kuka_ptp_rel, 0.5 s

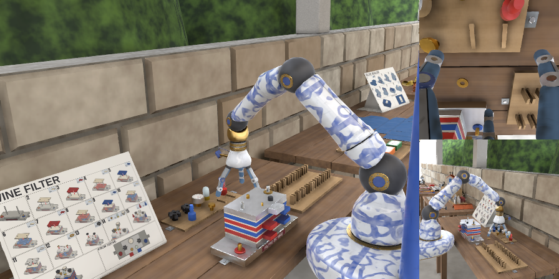R joints -9 38 -22 94 16 52 101, 557 -61 64, 0 -1 -100, -50 -87 0, 142, tips 0 -82 147, 71 40 148, -72 40 147. Torso joints 481. Base. Camera -229 998 630, 63 -73 -28, -77 -64 -5

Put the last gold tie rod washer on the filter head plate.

PTP_REL {A1 -1.81, A2 -3.53, A3 0.65, A4 2.92, A5 -1.82, A6 0.11, A7 -2.49}
GRIP(112.0)
SET_thumb({thumb_x 0.0, thumb_y 18.9, thumb_z -0.9})
SET_index({index_x -18.8, index_y -10.8, index_z -0.9})
SET_middle({middle_x 19.1, middle_y -10.3, middle_z -0.8})
